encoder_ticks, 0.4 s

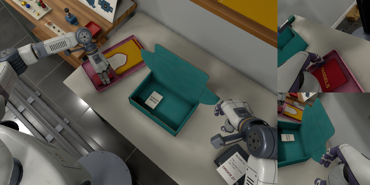R joints 59 76 -35 104 98 -80 -14, 500 -369 1097, 0 0 -100, 77 64 0, 35, tips 15 22 124, 24 71 126, 6 71 125, -10 40 66, -21 39 60. L joints 54 45 -62 83 102 -83 -84, 503 204 826, -1 0 -100, 39 92 0, 85, tips 15 3 124, 24 -97 125, 6 -97 126, -10 -40 66, -22 -39 60. Torso joints 687. Base. Camera 224 -277 1760, 29 26 -92, 56 -83 -6
2723,2910,1647,3237,3164,1141,1892,35,15,22,124,24,71,126,6,71,125,-10,40,66,-21,39,60,2659,2554,1339,2991,3209,1109,1097,85,15,3,124,24,-97,125,6,-97,126,-10,-40,66,-22,-39,60,687,0,0,2048

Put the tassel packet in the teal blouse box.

2723,2910,1647,3237,3163,1140,1892,35,15,21,124,24,71,126,6,71,125,-10,40,66,-21,39,60,2653,2551,1337,2989,3205,1115,1094,85,15,3,125,24,-97,125,6,-98,125,-10,-40,66,-21,-39,60,687,0,0,2048
